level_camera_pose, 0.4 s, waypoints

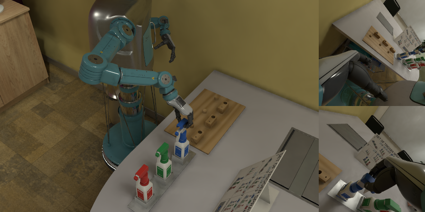R 96 1018 966, 1 100 0, 79 0 -62, 18, tips 15 30 124, 21 63 125, 4 63 125. L 17 1097 1598, -46 22 -86, -77 -58 27, 96, tips 15 12 123, 21 -106 124, 4 -106 125. Base. Camera 1281, -1 69 72, 100 1 0
R524754492501600500579500438018t500500500i500500500m500500500 L504774650454522414423442527096t500500500i500500500m500500500 B500500500

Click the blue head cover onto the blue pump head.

R524756492501600500579500438004t500505499i500497499m500499500 L504774649
